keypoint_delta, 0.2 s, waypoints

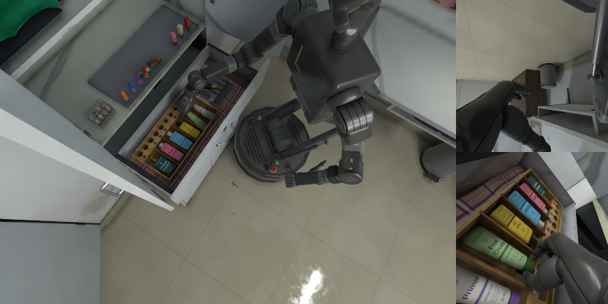R -138 1223 598, -8 99 15, -59 7 -80, 11, tips 15 29 124, 15 66 125, 7 45 63, -10 43 56, -22 42 51. L 622 1260 312, 80 -34 49, -52 -80 31, 96, tips 15 12 123, 21 -106 124, 4 -106 125, -13 -107 122, -28 -104 102. Base. Camera 1815, 7 95 29, 100 -7 0

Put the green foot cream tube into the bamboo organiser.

R499500501495501490508500508t501510498i501490497m500500500r500500500l501499501 L500500500
